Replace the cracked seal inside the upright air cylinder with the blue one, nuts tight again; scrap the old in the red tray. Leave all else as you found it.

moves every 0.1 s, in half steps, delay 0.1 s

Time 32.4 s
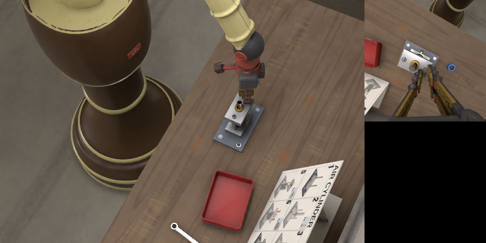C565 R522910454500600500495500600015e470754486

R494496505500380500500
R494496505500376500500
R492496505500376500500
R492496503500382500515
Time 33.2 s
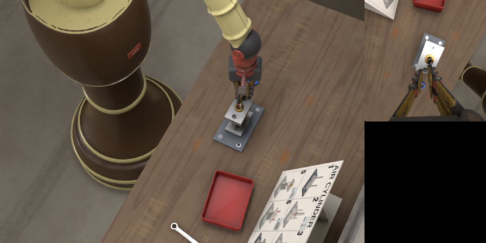C565 R520910456501600500400501504015e469754486

R500496498500568500500
R502496498500604500500
R502496496500620500500
R502498496500624500500
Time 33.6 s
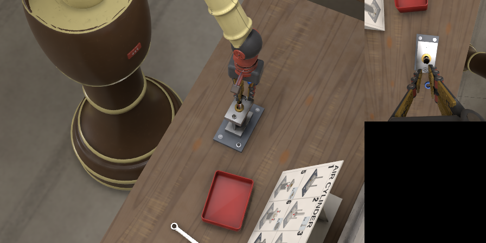C565 R521910456500600500410500544019e469754486

R501498494500624500500
R501496494500618498491
R498496496500594498500
R496496498500560500500
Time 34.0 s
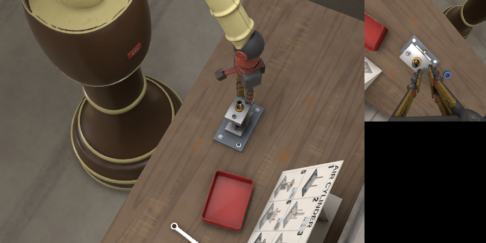C565 R522910454500600500477500597019e469755486

R496496500500516500500
R498496502500478500500
R496496504500432500500
R496496506500396500500
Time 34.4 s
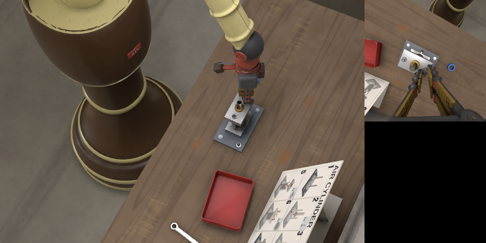C565 R522910454500600500489500599014e469754486

R494496505500378500500
R494496505500376500500
R492496505500376500500
R492496503500382500514
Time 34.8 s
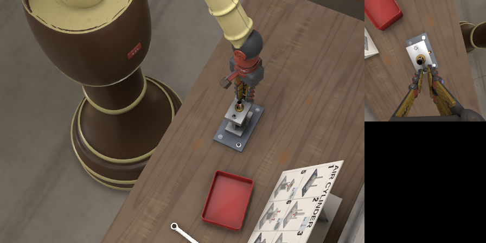C565 R521910455501600500424501565013e469754486

R492496501500408500505
R494496501500440502500
R496496502500482502500
R498498500500522500500
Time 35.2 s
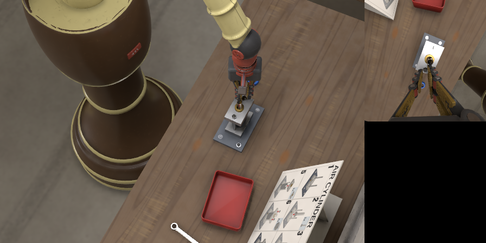C565 R520910456500600500400500504014e469754487

R500498498500570498500
R502496496500604500500
R504496496500620500500
R504496496500624500500
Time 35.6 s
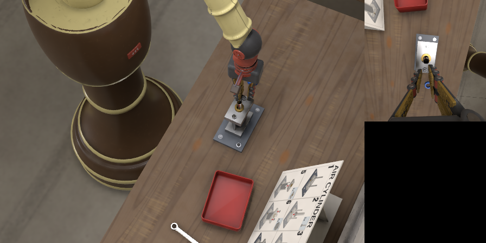C565 R521910456500600500410500544019e469754487

R501496494500624500500
R499496494500618498492
R497496494500594498500
R496496498500560500500
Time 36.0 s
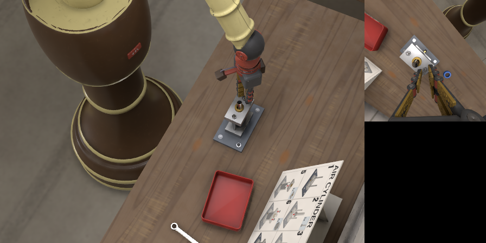C565 R522910455500600500477500597019e469755486

R498496500500518500500
R498498502500478500500
R498496504500432500500
R496496506500396500500
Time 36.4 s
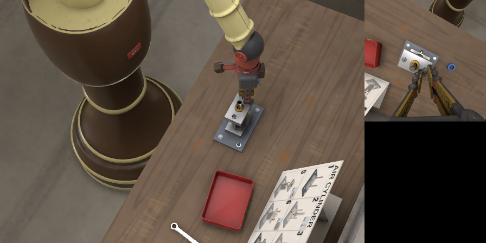C565 R522910454500600500495500600014e469755486

R493496507500378500500
R494496505500376500500
R492496505500376500497
R492496503500382500506
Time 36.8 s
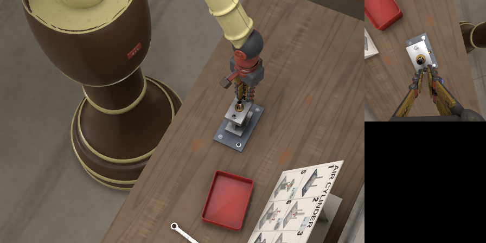C565 R521910455500600500425500566013e469754487

R492496501500406500500
R494496501500440500500
R496496500500482500500
R498496500500522500500
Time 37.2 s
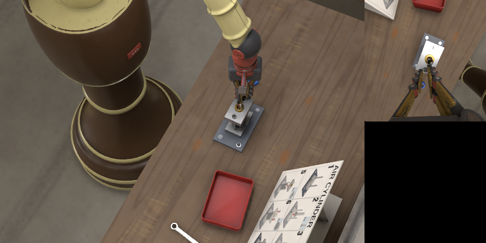C565 R520910456501600500400501504015e468754487

R500498498500568500500
R502498498502604500500
R502498496502622500500
R502496496500624500500
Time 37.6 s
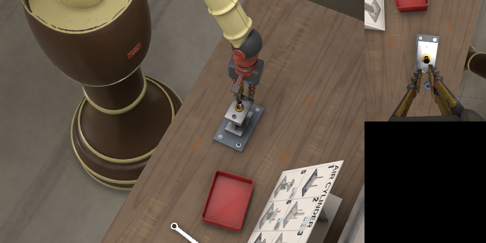C565 R521910456500600500410500544019e469754487

R500496496500624500500
R501496494500618500491
R499496494500594500500
R498496496500560500500
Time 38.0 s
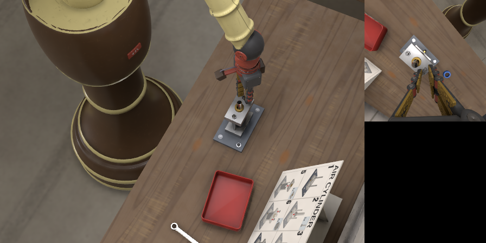C565 R522910455500600500477500597019e469755486

R498496500500516498500
R496496502500478498500
R496496504500432500500
R494496505498396500500
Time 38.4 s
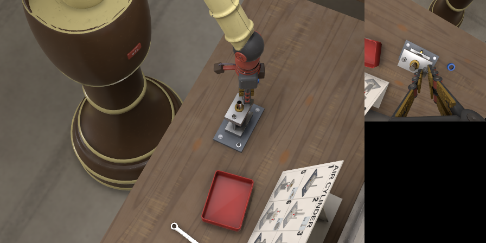C565 R522910454501600500495500600015e469755486

R493496507500380500500
R492496505500376500500
R492496503500376500500
R492496503500382500514
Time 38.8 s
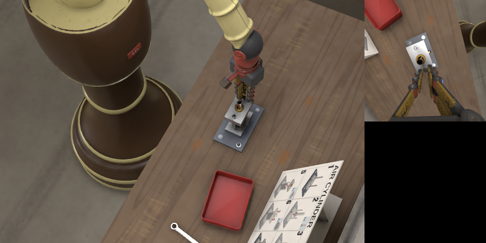C565 R521910455501600500424500566014e469754487

R492496501500406500505
R494496501500438500500
R496496500498468500500
hold
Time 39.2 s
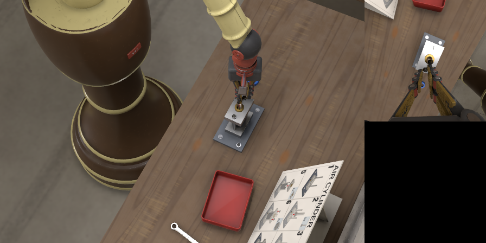C565 R520910456501600501400501504014e468754487

hold
hold
hold
hold
R496496500500514500500
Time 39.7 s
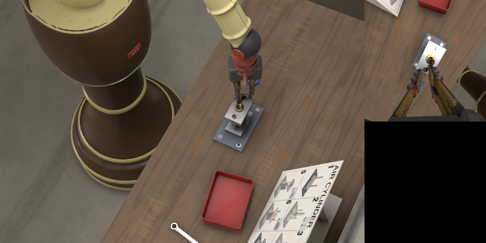C565 R520910456501600500400501499019e468754487

R498496500500534500500
R500496500500572500500
R502498498502604500500
R502498496502620500500
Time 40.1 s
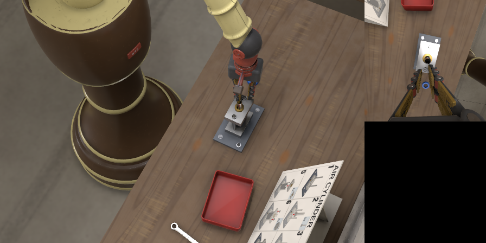C565 R521910456500600500406500534019e468754487

R502498494500624500500
R502496494500624500500
R501496494500618500491
R498496496500594500500
